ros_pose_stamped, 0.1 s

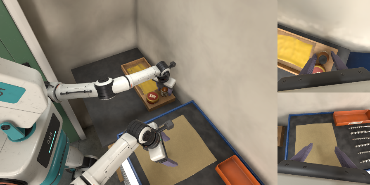R 633 -25 230, 48 11 -87, 21 -98 -1, 98. L 654 422 67, 14 22 -96, 83 -55 0, 63. Camera 522 -339 1014, -2 62 -79, 100 2 -1
right_pose: {position: {x: 0.6332, y: -0.0254, z: 0.2300}, orientation: {x: -0.962, y: -0.100, z: -0.252, w: 0.029}}
right_gripper: {position: 0.0982}
left_pose: {position: {x: 0.6540, y: 0.4218, z: 0.0669}, orientation: {x: -0.873, y: -0.468, z: -0.117, w: 0.065}}
left_gripper: {position: 0.0627}

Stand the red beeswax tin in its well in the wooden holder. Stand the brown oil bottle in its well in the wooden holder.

right_pose: {position: {x: 0.6333, y: -0.0251, z: 0.2299}, orientation: {x: -0.962, y: -0.100, z: -0.253, w: 0.029}}
left_pose: {position: {x: 0.6525, y: 0.4205, z: 0.0739}, orientation: {x: -0.873, y: -0.468, z: -0.118, w: 0.065}}
